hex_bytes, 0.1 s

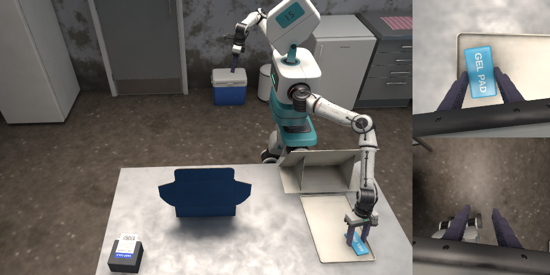R 149 998 1776, -14 99 3, 24 0 97, 50. L 645 1315 772, 5 98 -21, -98 0 -22, 58. Base. Camera 1333, -1 66 75, 100 2 0

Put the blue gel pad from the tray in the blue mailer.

8008008008008008009CB82E83070A7F680481C928800800800
